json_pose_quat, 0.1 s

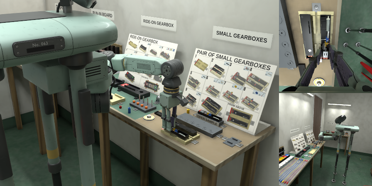R 538 -78 44, -1 0 -100, -100 0 1, 24. Base. Camera -261 -836 628, 59 71 -37, 77 -64 -1
{"arm": {"position": [0.538, -0.078, 0.044], "rotation": [0.002, 0.708, -0.706, -0.002], "gripper": 0.024}, "base": [0.000, 0.000, 0.000]}

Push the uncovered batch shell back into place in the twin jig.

{"arm": {"position": [0.538, -0.078, 0.041], "rotation": [-0.003, 0.708, -0.706, 0.002], "gripper": 0.018}}
